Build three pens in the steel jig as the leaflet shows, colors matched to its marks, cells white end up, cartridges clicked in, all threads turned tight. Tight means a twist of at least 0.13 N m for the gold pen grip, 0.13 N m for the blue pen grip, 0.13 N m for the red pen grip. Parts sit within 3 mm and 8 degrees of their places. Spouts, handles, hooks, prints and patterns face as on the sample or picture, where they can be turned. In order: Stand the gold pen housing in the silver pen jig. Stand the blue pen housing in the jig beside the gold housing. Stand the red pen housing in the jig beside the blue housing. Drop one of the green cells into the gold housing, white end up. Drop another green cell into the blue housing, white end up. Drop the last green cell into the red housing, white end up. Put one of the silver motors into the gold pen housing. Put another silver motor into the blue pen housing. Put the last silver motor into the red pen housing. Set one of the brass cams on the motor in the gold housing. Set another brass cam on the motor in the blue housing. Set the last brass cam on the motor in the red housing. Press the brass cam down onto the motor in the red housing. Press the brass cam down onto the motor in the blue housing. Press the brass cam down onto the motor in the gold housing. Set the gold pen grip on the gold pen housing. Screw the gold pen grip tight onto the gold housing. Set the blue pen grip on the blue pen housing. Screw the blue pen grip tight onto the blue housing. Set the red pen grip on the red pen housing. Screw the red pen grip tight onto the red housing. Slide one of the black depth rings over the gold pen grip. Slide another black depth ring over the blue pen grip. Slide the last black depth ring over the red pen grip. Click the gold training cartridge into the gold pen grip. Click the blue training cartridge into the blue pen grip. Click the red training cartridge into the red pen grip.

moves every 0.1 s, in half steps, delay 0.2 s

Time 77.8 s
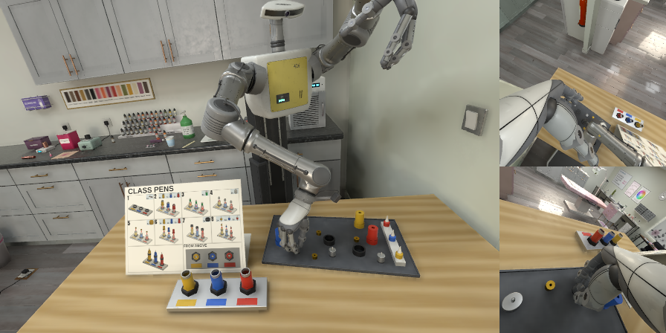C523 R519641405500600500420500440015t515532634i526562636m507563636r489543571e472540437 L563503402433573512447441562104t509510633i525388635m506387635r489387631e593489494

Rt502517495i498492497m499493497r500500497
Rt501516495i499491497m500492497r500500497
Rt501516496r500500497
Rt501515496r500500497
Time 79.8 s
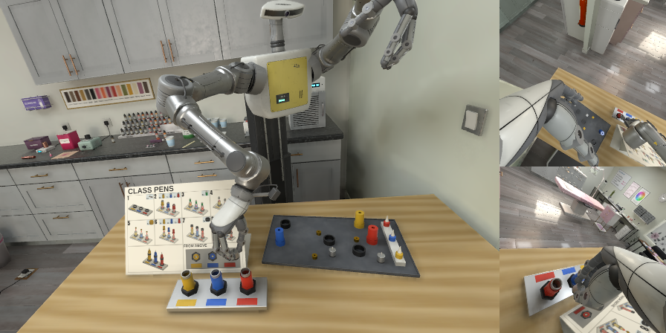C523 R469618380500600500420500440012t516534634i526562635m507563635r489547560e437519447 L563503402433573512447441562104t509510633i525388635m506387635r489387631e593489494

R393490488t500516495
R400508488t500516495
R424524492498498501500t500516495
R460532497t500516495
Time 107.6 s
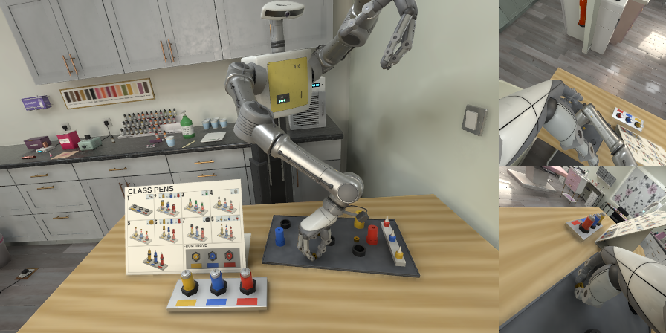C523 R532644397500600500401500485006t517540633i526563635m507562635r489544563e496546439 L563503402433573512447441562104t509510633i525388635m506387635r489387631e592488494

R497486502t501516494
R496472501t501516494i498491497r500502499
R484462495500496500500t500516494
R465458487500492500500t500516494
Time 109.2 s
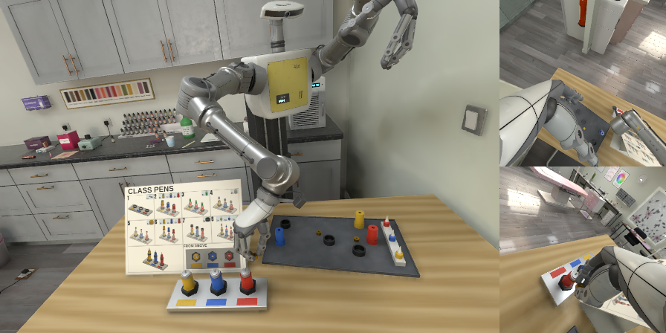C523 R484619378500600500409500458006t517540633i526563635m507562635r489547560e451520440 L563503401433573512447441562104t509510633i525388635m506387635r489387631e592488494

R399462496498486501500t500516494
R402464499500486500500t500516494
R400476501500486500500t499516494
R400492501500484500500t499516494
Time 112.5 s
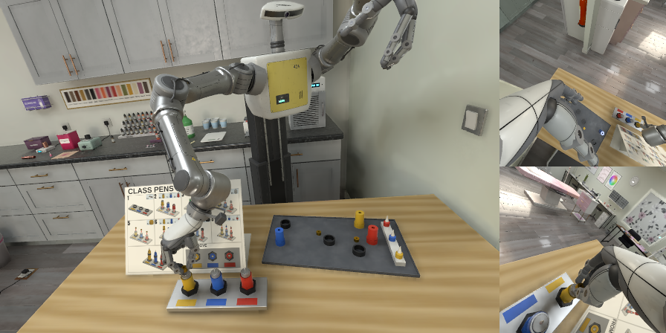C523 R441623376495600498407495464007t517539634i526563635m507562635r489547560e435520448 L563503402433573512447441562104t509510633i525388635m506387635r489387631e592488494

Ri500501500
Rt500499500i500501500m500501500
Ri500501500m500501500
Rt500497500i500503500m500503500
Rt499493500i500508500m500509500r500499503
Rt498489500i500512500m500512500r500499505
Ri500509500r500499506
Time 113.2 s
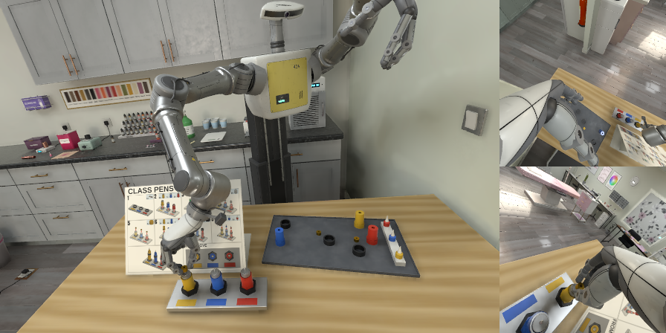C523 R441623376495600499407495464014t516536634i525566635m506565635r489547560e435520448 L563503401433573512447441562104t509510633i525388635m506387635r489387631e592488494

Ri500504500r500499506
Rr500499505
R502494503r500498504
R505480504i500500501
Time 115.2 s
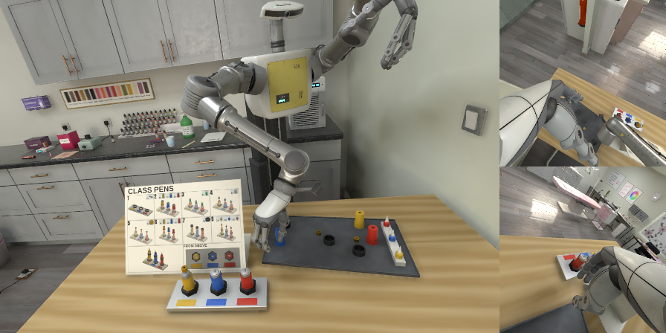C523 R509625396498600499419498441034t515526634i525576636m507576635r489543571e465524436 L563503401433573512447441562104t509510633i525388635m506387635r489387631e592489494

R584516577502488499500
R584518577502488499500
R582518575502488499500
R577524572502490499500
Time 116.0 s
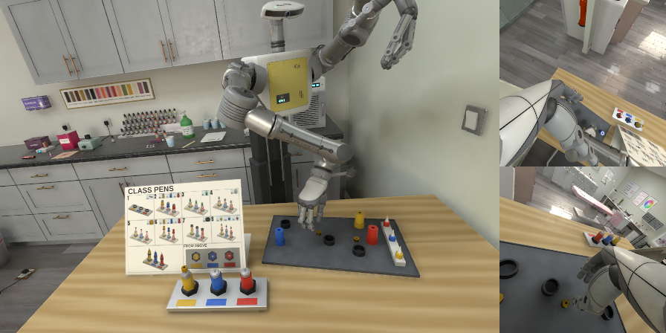C523 R540634423500600500428500431034t515526634i525576636m507576635r489543571e489535436 L563503402433573512447441562104t509510633i525388635m506387635r489387631e592488494

R501504504
hold
hold
R501510502i500497500m500499501
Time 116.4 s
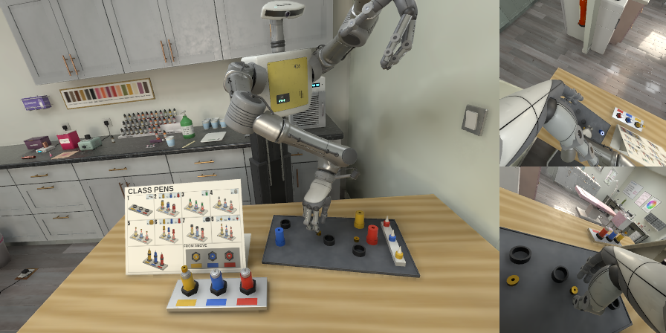C523 R542637424500600500428500430034t515526634i525576636m507576635r489543571e491537436 L562503402433573512447441562104t509510633i525388635m506387635r489387631e592488494

R501524502t501504501i500493500m500496501
R500528503t501507500i500490499m500492500
R498522501t502510501i500493500m500490500
R498514501t502510500i500494500m500494500
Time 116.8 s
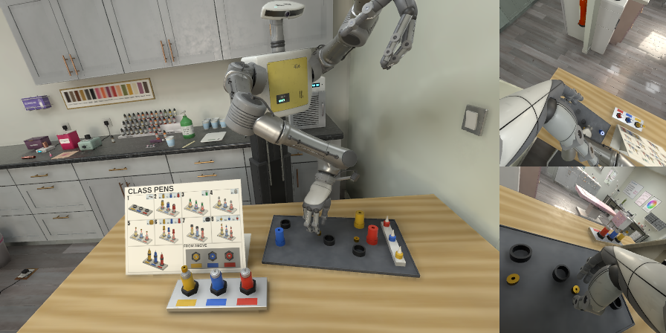C523 R542641424500600500428500430026t515529634i526569636m506572636r489543571e492540437 L563503402433573512447441562104t509510633i525388635m506387635r489387631e592488494

R500508503t501503500i500495500m500495500
Rt501504500m500496500
Rt500505499i500497499m500497499
Rt501513496i499494498m500495497r500501497
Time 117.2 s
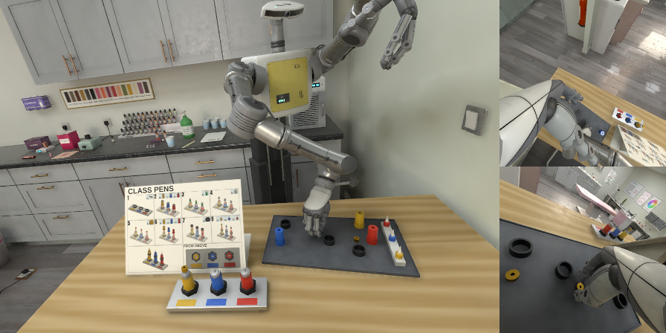C523 R541643424500600500428500430011t516537634i526563636m506564636r489543571e492541437 L563502402433573512447441562104t509510633i525388635m506387635r489387631e592488494

Rt502518493i498491497m500492496r500500497
Rt501515494i498492497m500494497r500500497
Rt501514495i498491497m500493497r500500497
Rt501516495i498490497m499492497r500500497
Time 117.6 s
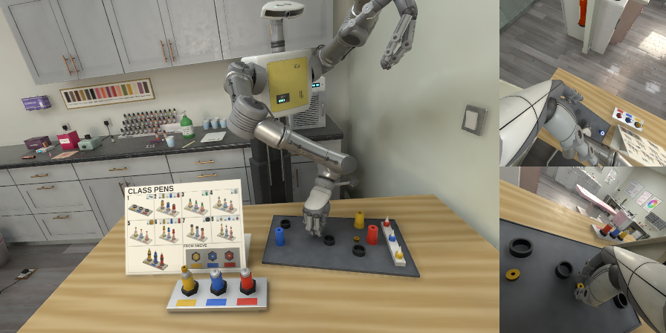C523 R542643424500600500428500430006t517540634i526562635m507562634r489544568e492541437 L563503402433573512447441562104t509510633i525388635m506387635r489387631e592488494

Rt501517494r500500497
Rt501517494r500501497
Rt501515495i499492497m500494498r500501497
Rt500512496i499494497m501496498r500501497
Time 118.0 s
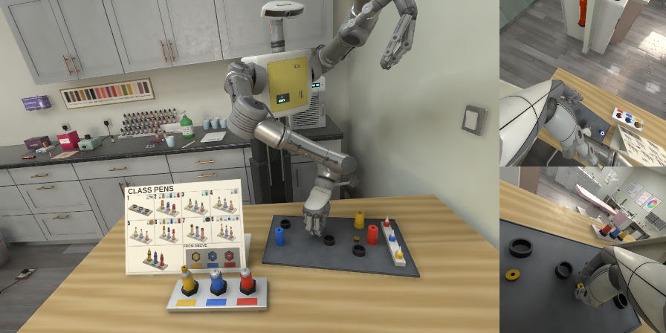C523 R542643424500600500428500430006t517540634i525562636m506561635r489544565e492541437 L563503402433573512447441562104t509510633i525388635m506387635r489387631e592488494

R500498503t500510497i499495498m501497499r500501498
R498486501t500508498i499496499m500498499
R496472498t500508498r500502499
R483462488t500507498i499495498
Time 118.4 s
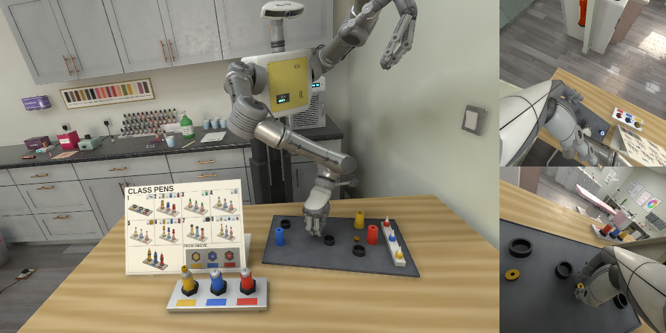C523 R541643424500600500428500430007t517539634i526562635m507562635r489545561e492541437 L563503402433573512447441562104t509510633i525388635m506387635r489387631e592488494

R467460473t499506498i499496498
R446460456t499504499i499497499m500498499r500500501
R431462442t499505498r500499501
R422464434t500507498i499495499m500497499
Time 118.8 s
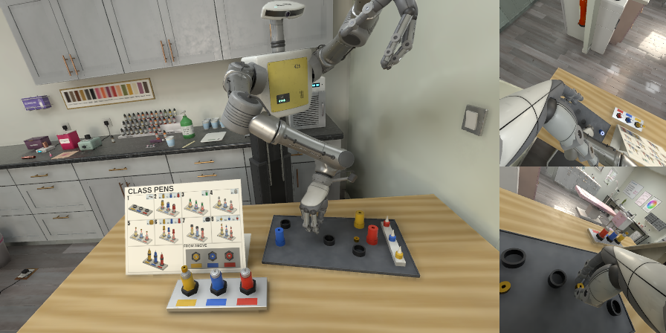C523 R537636420500600500429500430008t517539634i526562635m506563635r489547560e484534435 L563503402433573512447441562104t509510633i525388635m506387635r489387631e592488494

R420466430t500508498
R418466432t500509497i499494498r500500499
R418466432t500508498
R416466436t499506498i499496498m500498499e444466510
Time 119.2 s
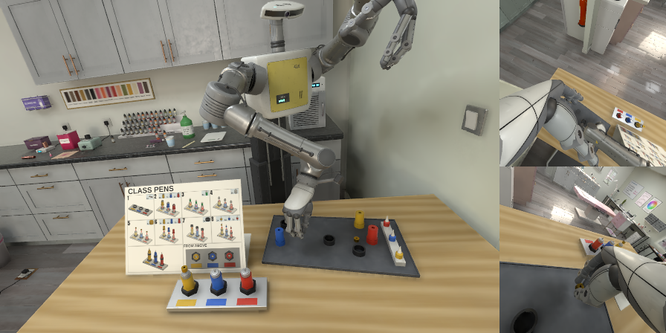C523 R520629405500600501429501430007t517539634i526562636m507563635r489546561e468526436 L562503401433573512447441562104t509510633i525388635m506387635r489387631e592489494

R416466439t499505499i499497499r500500501
R412464441t499505499
R409466443t499506498i499496499r500499502
R406466449t499506498
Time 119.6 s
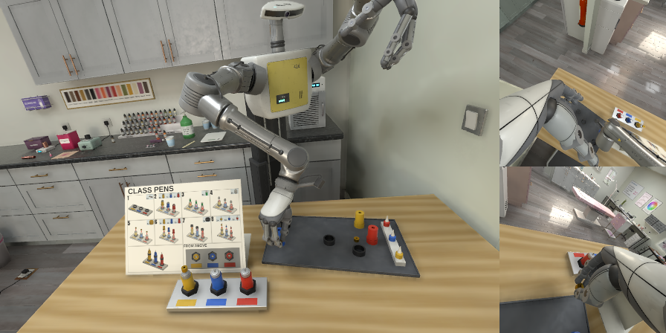C523 R502623391500600501429500430008t517539634i526562635m507563635r489546561e456519439 L563503402433573512447441562104t509510633i525388635m506387635r489387631e592489494

R403466455t499504499i499497499m500499500
R399468463t499504499r500500502
R398474472t499505499
R403494478t499504498
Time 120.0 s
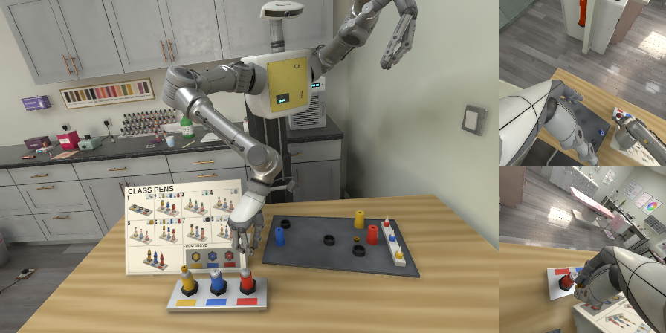C523 R482616380500600501429501430008t516538634i526562636m507563635r489545563e443514444 L563503401433573512447441562104t509510633i525388635m506387635r489387631e592489494

R415516481498498501500t499504499
R448528487t499503499i500498499m500499499r500499501
R479530496t499505499i500497499m500498499r500499502
R497520502t499508498i499496499r500500499
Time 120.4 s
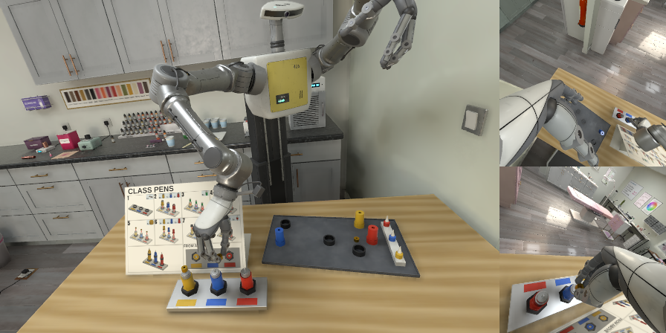C523 R462617375500600501429500430009t516538634i526562635m507563636r489545564e436514448 L563502402433573512447441562104t509510633i525388635m506387635r489387631e592489494

Rt499509498i499495499m500497499r500501498
Rt499508498r500501497
Rt499505498i499496498m500498499r500501498
Rt499503499i499497499m500499500
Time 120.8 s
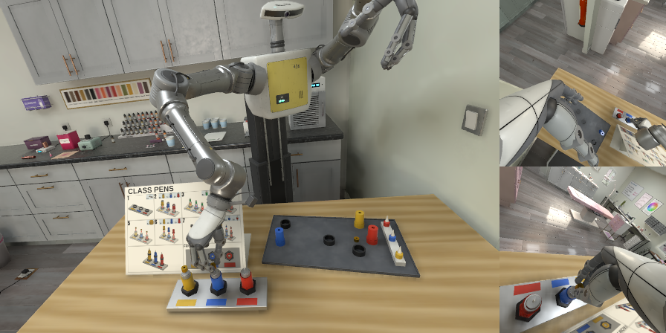C523 R461621374500600500429500429008t517539634i526562636m507563635r489545564e436516447 L563503401433573512447441562104t509510633i525388635m506387635r489387631e592489494

R502502506496500501500t499502499i499498499r500499502
R503506508493502500500t499504499r500499503
R504506505493516500500t499503499m500499499
R502504503497530500500t499504499
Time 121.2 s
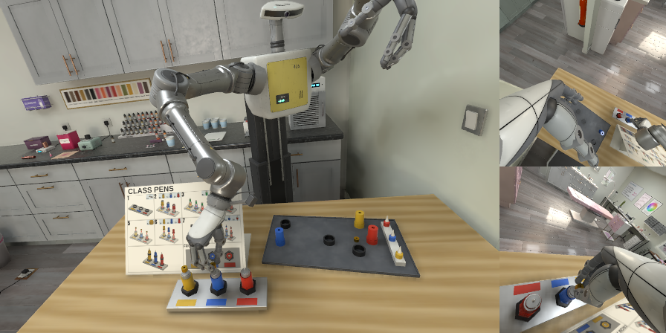C523 R461621374500600497429498430009t516538634i526562635m507563636r489545564e436516447 L563503402433573512447441562104t509510633i525388635m506387635r489387631e592489494

R502502503500536500500t499504499r500500501
R502502503501536502500t499506498i500496499m500498499
R502502503501524502500t499508498i499495499m500497499r500500499
R501502504t499508498r500501497
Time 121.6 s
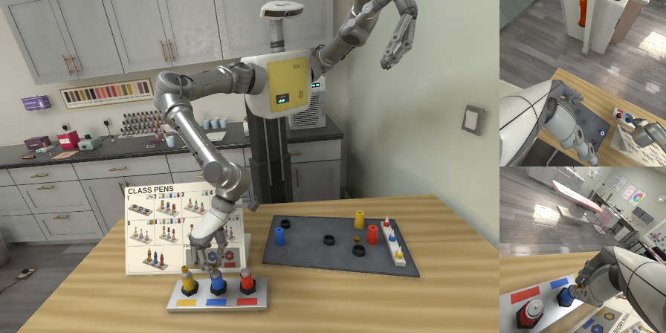C523 R461623374499600497416497446009t516538634i526563635m507563635r489545565e441520444 L563503402433573512447441562104t509510633i525388635m506387635r489387631e592489494

R498502504t499508497
R498504504t499507498r500501497
R500500503t499505499i500497499m500499500r500500499
R501498502t498505499r500499500
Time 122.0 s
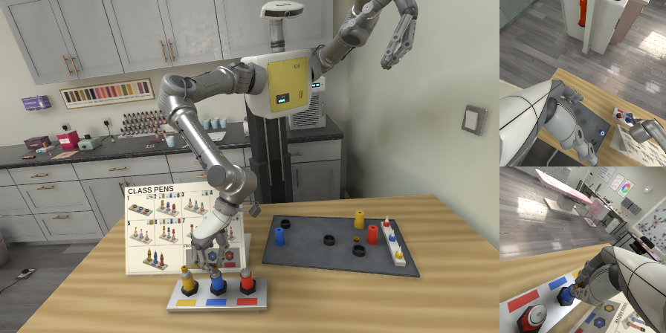C523 R461623375498600497412497452007t517539634i526562636m507562635r489546563e442520444 L563502402433573512447441562104t509510633i525388635m506387635r489387631e592489494

R501498502t498505499r500499502
Rt498504499i499498499
Rt499503499m500499500r500500502
Rt499502499r500499503
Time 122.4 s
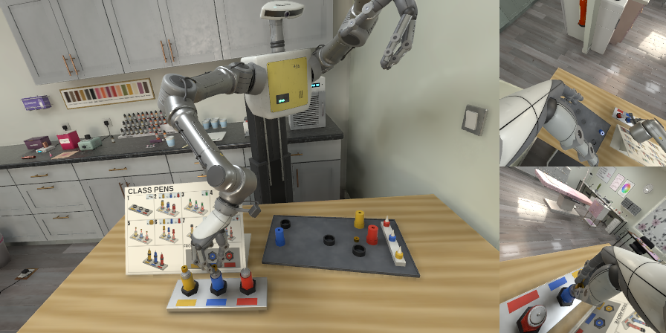C523 R461623374498600497412497452008t517539635i526562636m507563635r489545563e442520444 L563503402433573512447441562104t509510633i525388635m506387635r489387631e592489494

Rt499501500i500499500m500499500r500499502
Rt500501500m500500499r500500499
Rt500501500i500501500m500501500
Rt500500499
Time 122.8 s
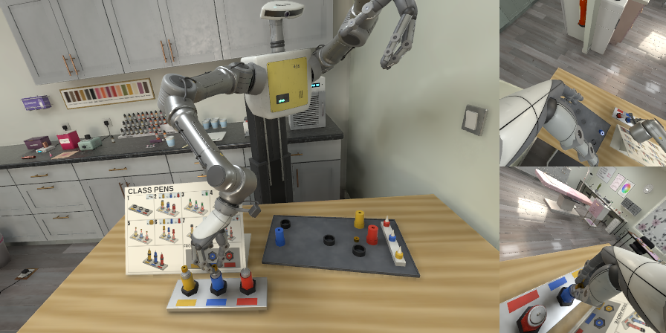C523 R461623374498600497412497452009t516537635i526562636m507563635r489544565e442520444 L563503402433573512447441562104t509510633i525388635m506387635r489387631e592489494

Rt500499500i500501500m500501501
Ri500501500m500502500
Rt499497500i500504500m500504500
Rt499494500i500507500m500507500r500500502
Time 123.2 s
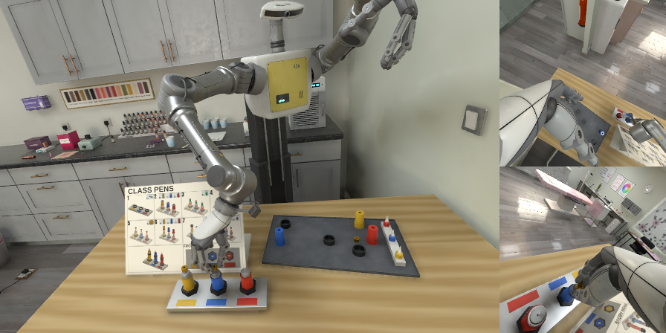C523 R461623374498600497412497452012t516536635i526564636m507564636r489545564e442520444 L563503402433573512447441562104t509510633i525388635m506387635r489387631e592489494

Rt499491500i500509500m500509500r500499505
Rt499491500i500509500m500509500r500499506
Rm500505500
Rr500500503
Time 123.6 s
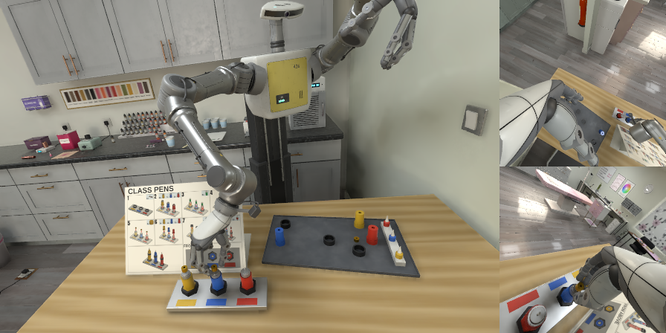C523 R461623374498600497412497452029t515528635i526573636m507574635r489544568e442520444 L563503402433573512447441562104t509510633i525388635m506387635r489387631e592489494

hold
hold
R501494504
R508482507
R520472510
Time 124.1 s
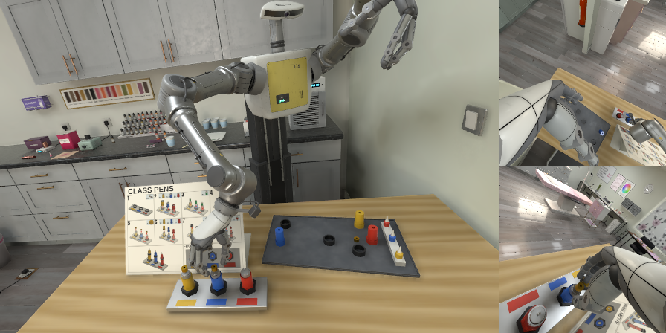C523 R461623374498600497412497452035t514525635i526576636m507576635r489544571e442520444 L563503401433573512447441562104t509510633i525388635m506387635r489387631e592489494

R547474519e523488490
R576484530
R598498536
R603508537
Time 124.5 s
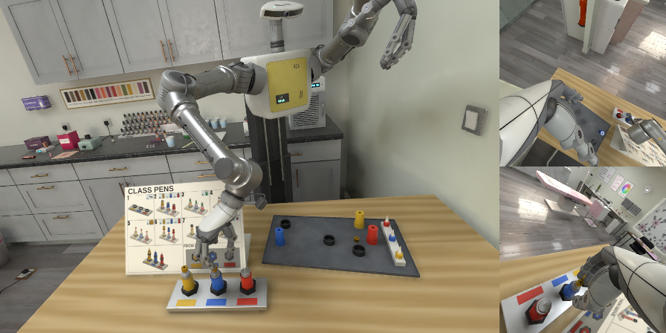C523 R470619378499600497412497452035t514525635i526576636m507576635r489544571e445517443 L562502402433573512447441562104t509510633i525388635m506387635r489387631e592489494

R602512538502500499500
R602510538
R602510538
R603510540
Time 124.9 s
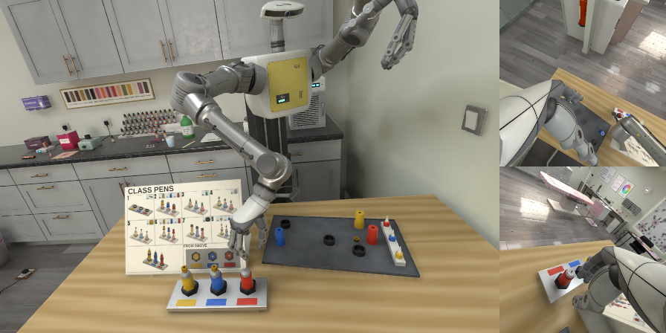C523 R492621385499600497412498452035t514525635i526576636m507576635r489544571e456521438 L563503401433573512447441561104t509510633i525388635m506387635r489387631e592489494

R603512540502500499500
R603512540
R602512538
R603512540502500499500
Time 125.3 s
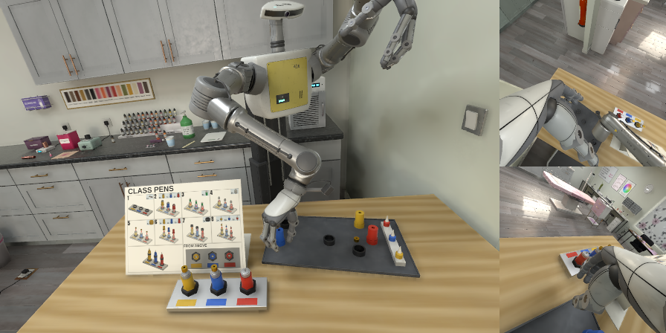C523 R513624393499600498412498452035t514525635i526576636m507576635r489544571e471525435 L563503402433573512447441562104t509510633i525388635m506387635r489387631e592489494

R602510538
R602510538
R602512538
R600512539502500499500
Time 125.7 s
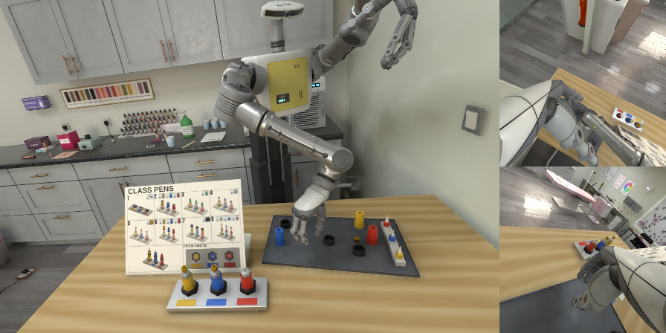C523 R535627400500600499412499452035t514525635i526576636m507576635r489544571e489531435 L563503402433573512447441562104t509510633i525388635m506387635r489387631e592489494

R602512538
R599512538
R593518537500500500500
R583524533
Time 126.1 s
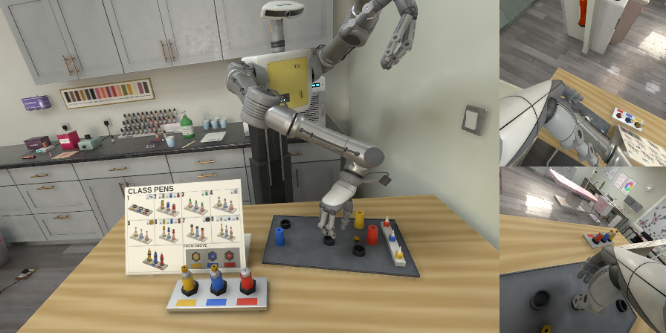C523 R556630407500600500412500452035t514525635i526576636m507576635r489544571e507537439 L563503402433573512447441562104t509510633i525388635m506387635r489387631e592488494

R555528523
R528526514
R508516507
hold
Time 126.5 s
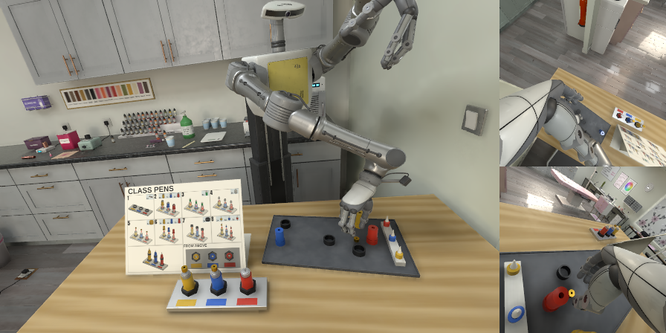C523 R569636412499600500412499452035t514525635i526576636m507576635r489544571e520543444 L563503402432573512447441562104t509510633i525388635m506387635r489387631e592488494

hold
hold
R501510502t501504500i500497500m500498500
R501524502t501507500i500494500m500495500
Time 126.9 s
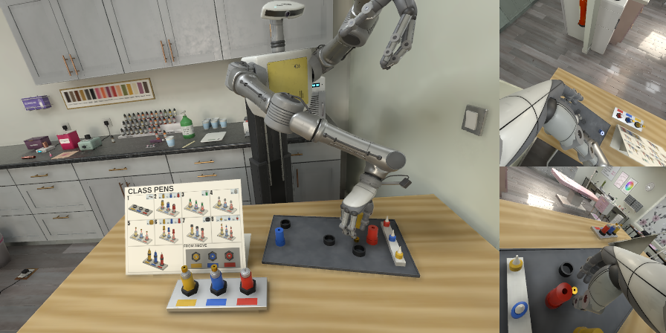C523 R569637412500600500412500452035t514525635i526576636m507576635r489544571e520543444 L563503402433573512447441562104t509510633i525388635m506387635r489387631e592488494

R500528503t502510500i500491500m500491500
R498524501i500490500m500490500
R500516503t501505500i500494500m500495500
R500506503t501504500i500495500m500495500
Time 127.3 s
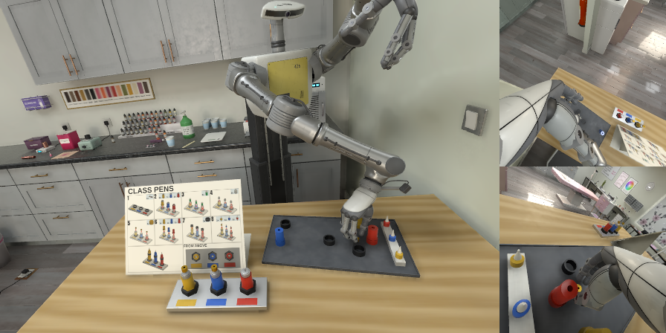C523 R569642412500600500412500452017t516535635i526567636m507567636r489544571e522547446 L563503402433573512447441562104t509510633i525388635m506387635r489387631e592488494

Rt500505499i499497499m500497499
R500500503t501513496i499493498m500493497r500500497
Rt502520493i498490497m500491496
Rt502517494i498491497r500500497
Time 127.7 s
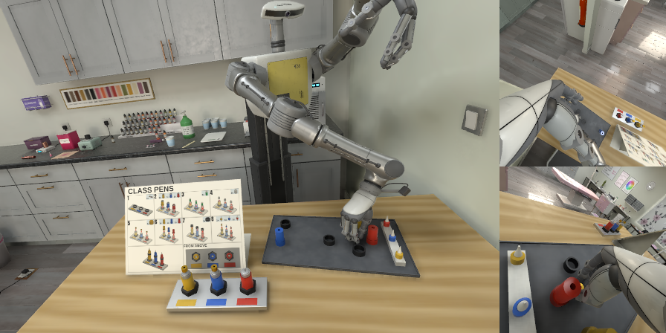C523 R569643412500600500412500452008t517538634i526562635m507563635r489544571e522548447 L563502402433573512447441562104t509510633i525388635m506387635r489387631e592488494

Rt501516495r500500497
Rt501514495i499493497m499493497r500500497
Rt501512496i499494498m499494498r500500497
Rt500510497i499495498m499495498r500501497
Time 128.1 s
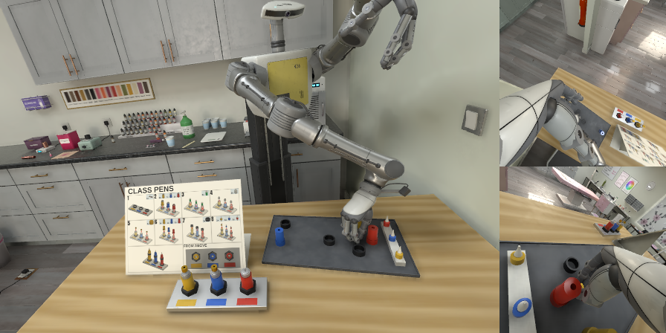C523 R569643412500600500412500452007t517539634i526561635m507562635r489544566e522548447 L563503402433573512447441562104t509510633i525388635m506387635r489387631e592488494

Rt500509497m500496498r500501497
R500498503t500508498i499496499r500501497
R497486502t500507498r500501497
R493474500t500508498
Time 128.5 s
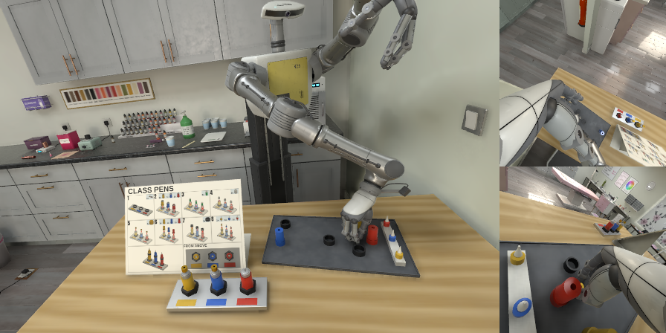C523 R569643412500600500412500452007t517539634i526562635m507563635r489545562e522548447 L563503402433573512447441562104t509510633i525388635m506387635r489387631e592488494

R478464494500498500500t500508498m500496499r500501499
R462462486500494500500t500507498i499497499m500497499
R436464476500490500500t500505498m500498499
R416466466500488500500t499504499i499498499m500498499r500500502
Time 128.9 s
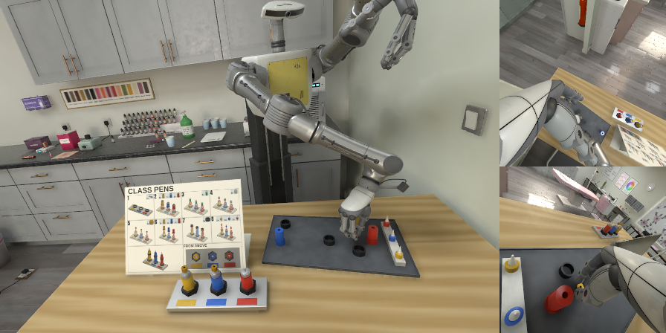C523 R565637410500600500413500450008t517539634i526562636m507563635r489546560e516542443 L563503402433573512447441562104t509510633i525388635m506387635r489387631e592488494

R404468460502486499500t499503499m500499499r500499503
R404472460503486500500t500505498m500497499r500499503
R404474460501486502500t500508498i500497499r500500501
R404474460498486501500t500510497i499495498m500495498r500501499
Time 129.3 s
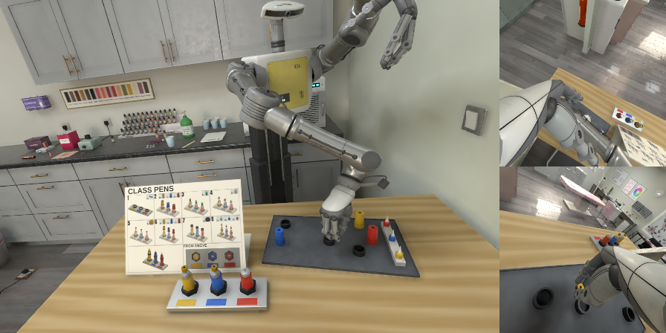C523 R543631400501600501419501441008t517538634i525562635m507563635r489545563e497534436 L562503401433573512447441562104t509510633i525388635m506387635r489387631e592488494

R403472461500486500500t500514495i499493497m500493497r500501498
R404472460500486500500t500513496i499493498r500501498
R404472460500486500500t500512496i499494498m499494497r500500498
R404472460500486500500t500512496
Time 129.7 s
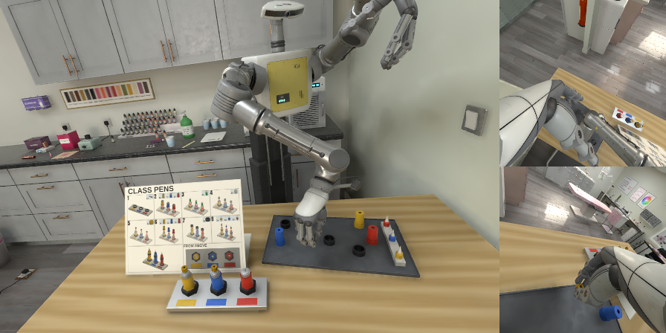C523 R525626392501600500425501434007t517539634i526562635m507563635r489546562e478526435 L563503402433573512447441562104t509510633i525388635m506387635r489387631e592489494

R404472460498486501500t500511497m499494498
R404474460498486501500t500510497m500495498
R403474461500486500500t500511497
R403474461500486500500t499510497i499495499m500496498
